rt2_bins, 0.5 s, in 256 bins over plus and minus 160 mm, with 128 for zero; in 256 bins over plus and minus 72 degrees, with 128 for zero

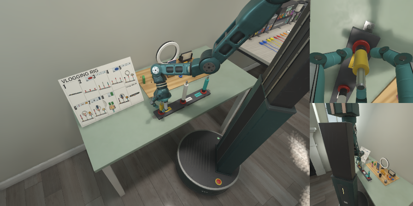R 417 40 67, 0 0 -100, 58 -81 0, 39, tips 0 -28 152, 24 14 152, -24 14 152. Base. Camera 303 674 846, 16 -64 -76, -97 -24 0

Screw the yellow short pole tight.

0 128 128 128 128 128 234 188 128 128 128 128 128 128 128 128 128 128 128 128
